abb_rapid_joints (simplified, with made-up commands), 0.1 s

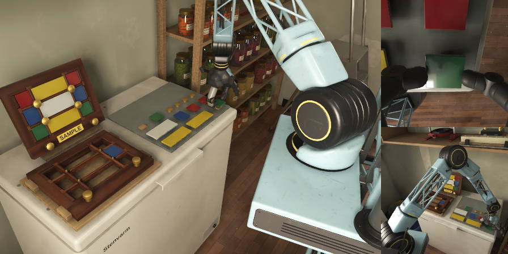R joints 36 51 -20 104 28 27 31, 464 -527 889, -2 -6 -100, -26 -96 6, 39, tips 0 -32 158, 30 111 168, 0 30 160, -30 109 168. Torso joints 621. Base. Camera 141 690 1649, 28 -76 -58, -93 -37 4
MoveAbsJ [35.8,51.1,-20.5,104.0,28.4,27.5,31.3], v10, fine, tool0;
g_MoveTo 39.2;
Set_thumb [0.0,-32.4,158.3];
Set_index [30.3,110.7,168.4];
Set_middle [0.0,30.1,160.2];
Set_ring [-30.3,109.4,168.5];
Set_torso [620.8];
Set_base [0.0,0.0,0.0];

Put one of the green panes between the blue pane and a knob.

MoveAbsJ [35.6,50.9,-20.7,103.9,28.3,27.9,31.4], v40, fine, tool0;
g_MoveTo 24.6;
Set_thumb [0.0,-24.4,155.3];
Set_index [30.3,113.8,166.3];
Set_middle [0.0,18.1,155.2];
Set_ring [-30.3,104.4,171.5];
